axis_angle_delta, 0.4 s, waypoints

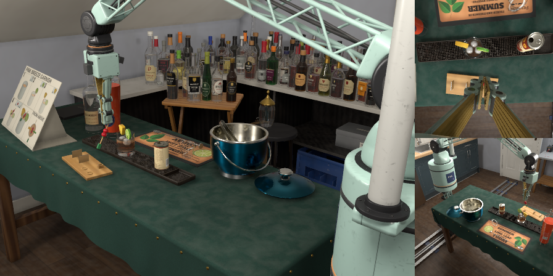R 1073 38 955, 1 -4 -100, -98 18 -2, 2. Base. Camera -292 931 1470, 65 -68 -35, -72 -70 1

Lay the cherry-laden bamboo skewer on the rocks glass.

position: 0.9 -7.9 0.5; rotation: 0.97 -0.22 -0.06 28.5; gripper: 0.0
base: 0.0 0.0 0.0
